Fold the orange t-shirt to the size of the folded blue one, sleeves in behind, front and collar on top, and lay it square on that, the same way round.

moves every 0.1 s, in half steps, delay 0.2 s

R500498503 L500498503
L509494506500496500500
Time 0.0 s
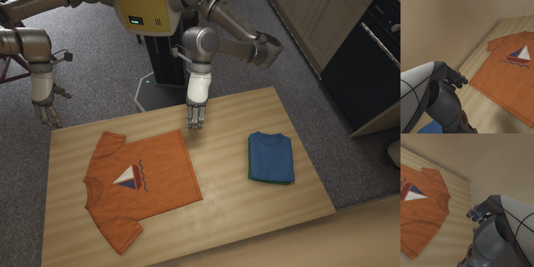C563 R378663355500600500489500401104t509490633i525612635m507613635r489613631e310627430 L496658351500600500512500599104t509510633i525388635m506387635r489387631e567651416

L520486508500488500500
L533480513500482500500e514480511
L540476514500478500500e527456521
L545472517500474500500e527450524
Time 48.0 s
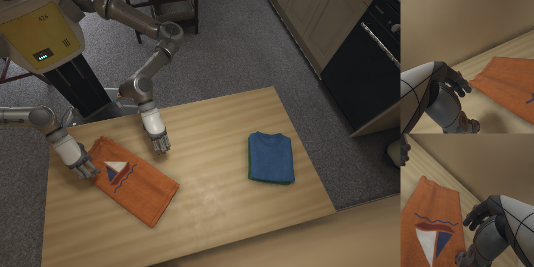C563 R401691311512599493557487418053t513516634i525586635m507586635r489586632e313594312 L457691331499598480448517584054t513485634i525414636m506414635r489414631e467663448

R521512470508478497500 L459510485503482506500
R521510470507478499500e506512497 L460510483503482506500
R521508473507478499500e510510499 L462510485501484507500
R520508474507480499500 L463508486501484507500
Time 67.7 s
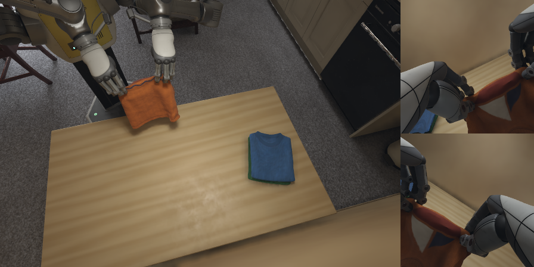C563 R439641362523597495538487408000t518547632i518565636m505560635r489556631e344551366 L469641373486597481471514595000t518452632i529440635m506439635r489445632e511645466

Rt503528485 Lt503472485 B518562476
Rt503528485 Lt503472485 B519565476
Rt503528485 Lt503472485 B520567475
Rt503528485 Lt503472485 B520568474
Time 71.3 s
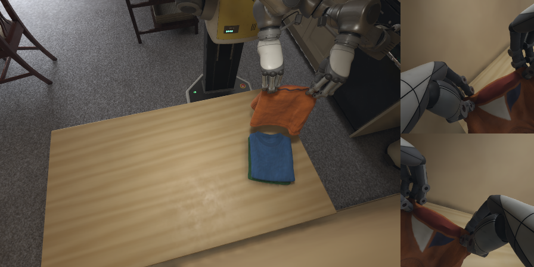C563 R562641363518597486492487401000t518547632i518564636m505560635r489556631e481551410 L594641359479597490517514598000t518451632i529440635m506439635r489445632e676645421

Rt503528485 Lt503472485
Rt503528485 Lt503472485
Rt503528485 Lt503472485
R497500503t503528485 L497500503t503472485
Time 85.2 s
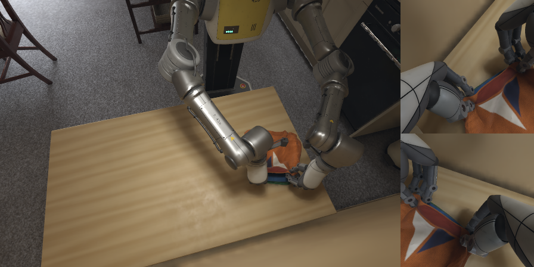C563 R557698309518589542505542409000t518547632i518564636m505560635r489556631e485619370 L589698306490589544523459588000t518451632i529440635m506439635r489445632e624648391

R499504499t503528485 L499504499t503472485
Rt503528485 Lt503472485
Rt503528485 Lt503472485
Rt503528485 Lt503472485
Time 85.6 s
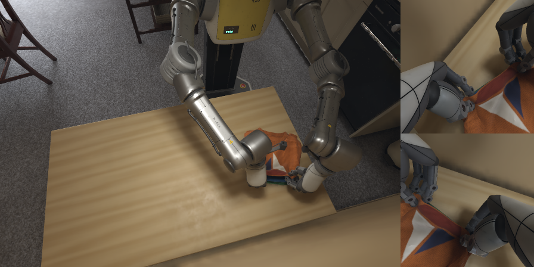C563 R557700307518589542505542409000t518547632i518564636m505560635r489556631e486621370 L589700303490589545523459588000t518451632i529440635m506439635r489445632e619647390

Rt503528486 Lt503472485
Rt502520491i504481493m500493496r499502500 Lt502481491i494514494m500508497r500498500
Rt500504498i505490497m501499498r499505500 Lt499497499i495505498m501502499r500494500
Rt498492502i505497499m501502500r500507500 Lt498509502i497499500m501498500r500492500
Rt498490502i502499499m501502500r500506500 Lt498511502i497498500
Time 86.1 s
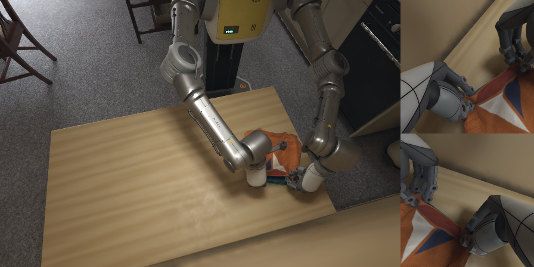C563 R557700307519589542505542409000t518547632i519564636m505561635r489556631e486621370 L589700303490589544523459588000t518451632i529440635m506439635r489444632e619647390

Rt498491502i502500500 Lt498510502m500498500
Rt499494501i501502500m500502500r500502500 Li499498500
R501498501i500503500m500503500r500503500 Lt499504500i500496500m500497500r500497499
R500498500r500503500 L499496504t500502500
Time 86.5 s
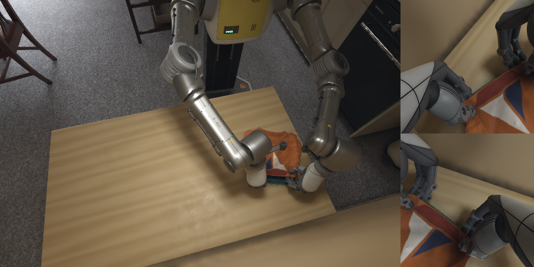C563 R557700307519589542505542409009t516538634i525563635m506563635r488563631e486621370 L589700303490589544523459588008t516462634i524437635m507437635r489437632e619647390

hold
Ri500501500m500501500 Lm500499500r500498500
R500496503t500497500i500503500m500503500r500503500 Lt500502500i500497500m500497500r500496500
R500494503t500499500i500501500m500501500r500501500 L501496504t500501500i500499500m500499500r500499500
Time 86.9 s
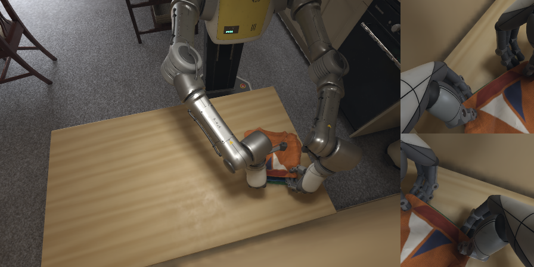C563 R557700306518589542505542409015t516535635i525566635m506566635r488566631e487622370 L588700303490589544523459588015t516465635i524434635m507434635r489434631e618647390

R500494500t499496499i500504500m500504500r500504500 L500494503t499504500i500496500m500496500r500496500
R500492500t500499500i500501500m500501500r500501500 L500492503t500501500i500499500m500499500r500499500
R500488500t499496500i500504500m500504500r500504500 L501488501t499504500i500496500m500496500r500496500
R499484499t500498500i500502500m500501500r500502500 L500484503t500501500i500499500m500499500r500499500
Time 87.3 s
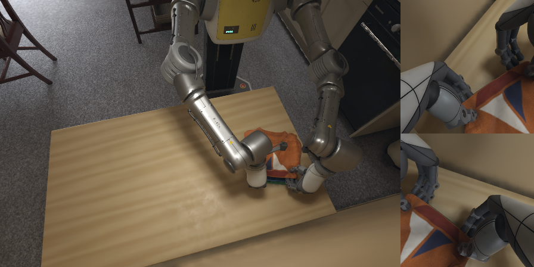C563 R557699306518589542505542409019t516533634i525568635m506568635r488569631e487622370 L588699303490589544523459588019t516467635i525431635m507432635r489431631e617646390

R499480499499500499500t499496500i500505500m500505500r500505500 L500480503t499504500i500496500m500496500r500496500
R499476499497500500500t500499500i500501500m500501500r500501500 L500476503t500501500i500499500m500499500r500499500
R497470500t499497500i500503500m500504500r500503500 L503468506497500500500t499504499i500497500m500496500r500496500
R496464504497500500500t500499500i500501500m500501500r500501500e504478501 L506462508t500501500i501500500m500499500r500500501
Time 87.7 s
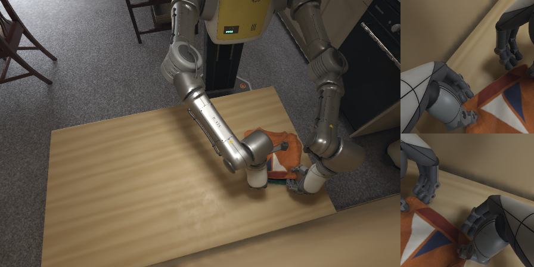C563 R557696305519589542505541409026t515529634i525572635m506572635r488573631e486621370 L589696302490589544523459588026t515470635i525428635m507428635r489428631e615643389

R499456510496500499500t499496500i500504500m500504500r500504500e496470504 L513458513497500503500t499504500i500497500m500496500r500497500
R497452517496502499500t499493500i500506500m500506500r500506500e487474504 L517454517497498503500t499506500i500494500m500494500r500494500
R494450525496502499500e477468509 L521452527497498503500i500494500m500494500
R489448534496500499500 L523448534496500504500i500496500
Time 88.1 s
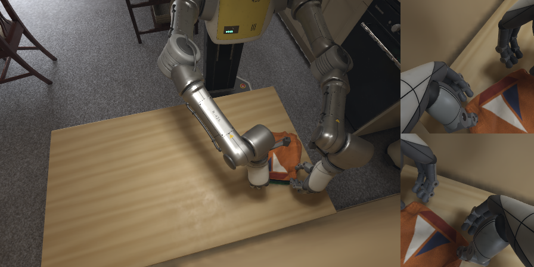C563 R556689305519590539505539408032t515527634i525575635m506575635r488576631e485614371 L590689302489590543524461589031t515473634i525426635m507425635r489425631e620641389

R483448545494500497500 L526448542494500506500e572502521
R482448552493502496500 L529448551494498506500
R482450561494502494500 L531450556496498507500
R481452568496500496500 L534454562496498507500
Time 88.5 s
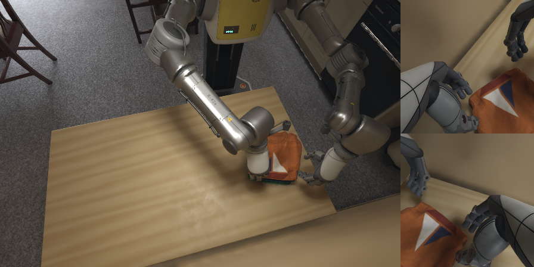C563 R554678312521591535505535406043t514521634i525580635m506581635r488581631e476603374 L595678308487591539524465591043t514478634i525420635m507419635r489419631e636642394

R478456571496500496500 L536458563497498506500
R478460574494502497500e458454534 L536460566497500506500
R479466572494502497500e463456534 L534464568496500507500
R481470574496500496500e463464534 L533470569496498507500
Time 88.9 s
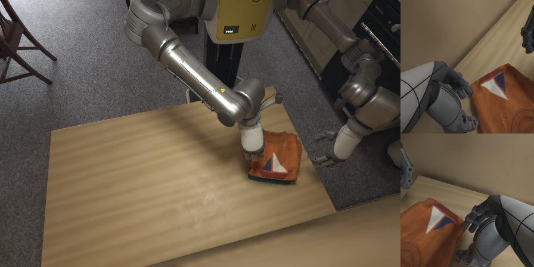C563 R550668326525592530505530405043t514521634i525580635m506581635r488581631e464592381 L602669321483592534523470592043t514479634i525420635m507419635r489419631e654644402

R483476574496500496500 L531476568496498507500
R485480569494502497500 L529480568497498506500
R488484567496502499500 L524484564499498507500
R490488561497500497500 L520488556
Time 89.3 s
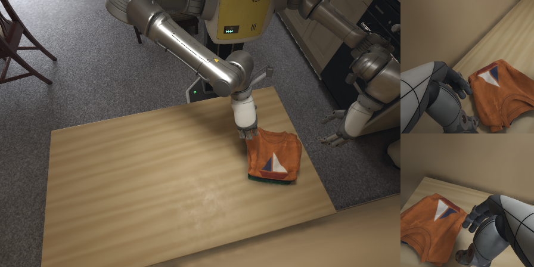C563 R546662342529592525505525403043t514521634i525580635m506581635r488581631e455582390 L609662335478593530523476594043t514479634i525420635m507419635r489419631e668647413

R493492550499500499500 L516490547499500504500
R496494538499500499500 L509494537
R499498521500500500500 L504496521
hold
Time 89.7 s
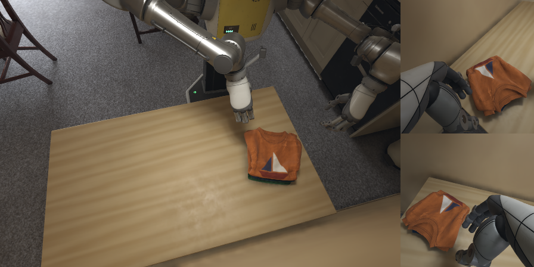C563 R544659354531593521504521402043t514521634i525580635m506581635r488581631e449577396 L613659348475593527523479595043t514479634i525420635m507419635r489419631e677648423

hold
hold
hold
hold
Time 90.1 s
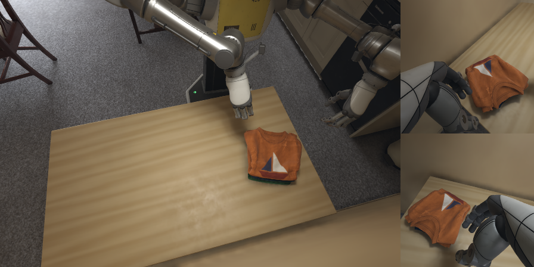C563 R544659357531593521504521402043t514521634i525580635m506581635r488581631e449576397 L614659350474593528523478595043t514479634i525420635m507419635r489419631e679648425

L499498501
L497498500
hold
hold
hold
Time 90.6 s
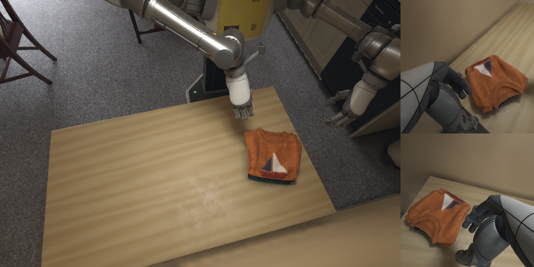C563 R544659357531593522504521402043t514521634i525580635m506581635r488581631e449576397 L614659350474593528523478595043t514479634i525420635m507419635r489419631e678648424

R501504501t501504500i500497500m500496500r500497500 L497504500t501497500i500503500m500504500r500503500
R504512501499500501500t501506499i500498500m500499500r500496500 L494510500497500500500t500495500i500502500m500501500r500504500
R507518499496502501500t501513498i499495499m500497499e524496490 L492516500496500499500t501488498i500506499m500503499
R511520497494502503500t500501500i500498500m500498500 L487520499494498497500t500499500i500502500m500502500
R517520494493500504500t500503500i500498500m500498500 L484524496493498496500t500496499i500503500m500503500
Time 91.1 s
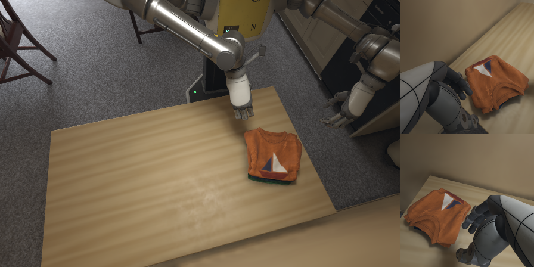C563 R544661356530593521503521402037t514525634i525578635m506579635r488578631e450577396 L613661349474593526524479595037t514475634i525422635m507421635r489422631e678649425

R518526493493502504500t499495501i500501501 L483528494492498497500t499505501i500499501m500501501
R520530491492502506500 L480528494492498497500i500499500
R520530491492502506500 L477532494490498496500
R523532491492502506500 L476534493490498496500
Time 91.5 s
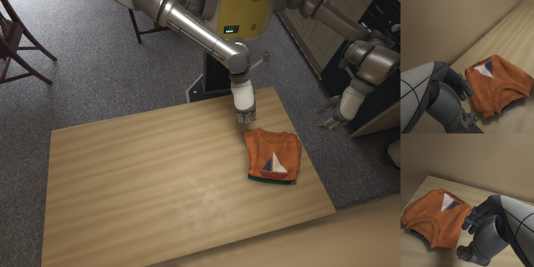C563 R548667354528595516502516401033t515527634i525576635m506576635r488577631e457575393 L610667348476595521522484596033t515473634i525424636m507424636r489423631e678653425

R524534490490502507500 L475534492490498496500
R524536490490502507500e564504478 L473536493490498496500
R524536490490502507500 L476536493489498494500
R523536491489504506500 L476536493489498494500
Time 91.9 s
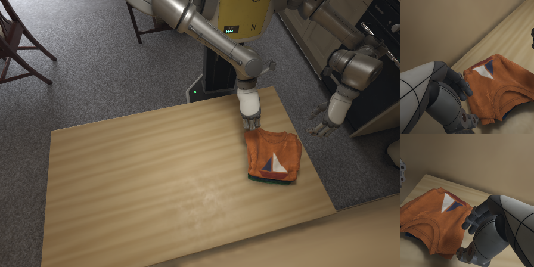C563 R553675351523597509500510400035t514525634i524577636m506576635r488577631e468576389 L604675345479597514520490597035t514475634i525423635m507424636r489423631e675658424

R521538493490504504500 L477538494490498496500
R518538493492502506500 L479538496492498497500
R516536493493502504500 L480538494492498497500
R514534494494502503500 L484536496493498499500
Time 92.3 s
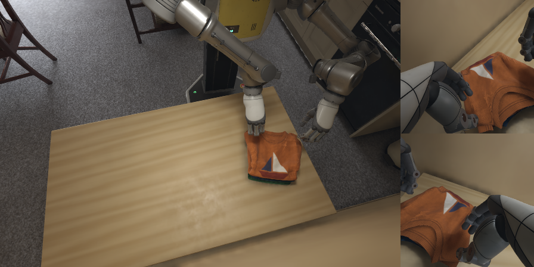C563 R558683349519598502497503400035t514525634i524577636m506576635r488577631e481578385 L600683343483598506518497598035t514475634i525423635m507424636r489423631e673665424

R510534496494500503500 L486536497494498497500
R506534497 L490534499
R503532500 L494532500
R500530503499502501500e518520490 L499528501
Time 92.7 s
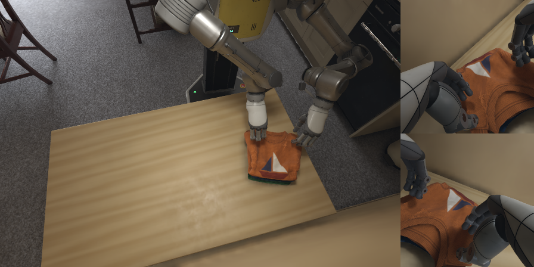C563 R561691347516599498497499400035t514525634i524577636m506576635r488577631e489583382 L597692342484599502517501599035t514475634i525423635m507424636r489423631e670671425

R499526501e518518493 L499528501
R499524501e511520491 L499524501e500510506
R497522503e507520490 L497520503
R497518503e506516491 L497516503
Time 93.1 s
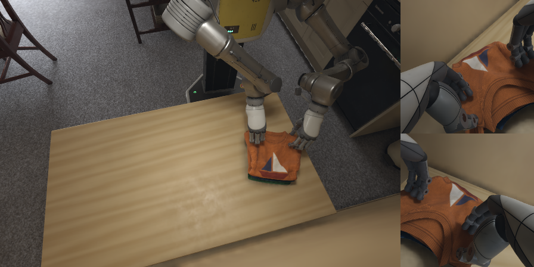C563 R561698347515599498496498400035t514525634i524577636m506576635r488577631e493587380 L597699342484599502517501599035t514475634i525423635m507424636r489423631e669675426

R499514501 L499514501
L499508501
hold
R497498503 Lm500500499
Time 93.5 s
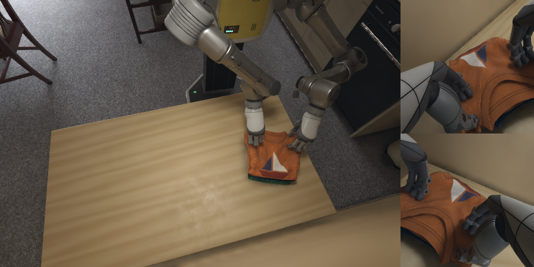C563 R561702347515599498496498400035t514525634i524577636m506576635r488577631e494590378 L597702342484599502517501599035t514475634i525423635m507424636r489423631e669677427

hold
hold
Lm500499500
R499500501
L500498500
R497500503
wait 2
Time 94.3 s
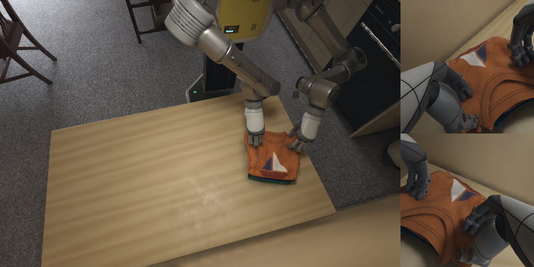C563 R561702347515599497496498400035t514525634i524577636m506576635r488577631e494591378 L597702342484599502517501599036t514475634i525423635m507423635r489423631e669677427

hold
R499502501 L497502503497500500500
R499504501499500499500 L496506501
hold
Lm500500501
hold
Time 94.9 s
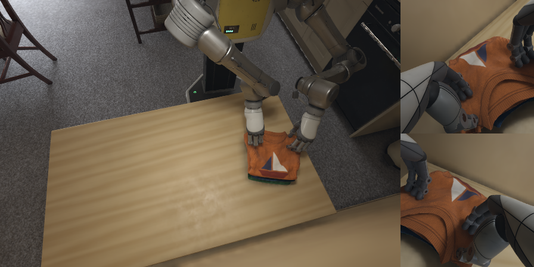C563 R561703347516599497496498400035t514525634i524577636m506576635r488577631e494591378 L596703342484599500517502599036t514475634i525423635m507423635r489423631e669678428

hold
Rt500502500i500498500r500497500 Lt500499500r500502500
Rt501507499i500496499m500498500r500494500 Lt501493499i500503500m500502500r500506500
Rt501511498i500493499m500497500 Lt501488498i499506499m500504499
Rt501509498m500497499r500496500 Lt501486497i499507499m500505499
Rt500510498i500494499m500496499r500497500 Lt501485496i499508498m500505498r500503500
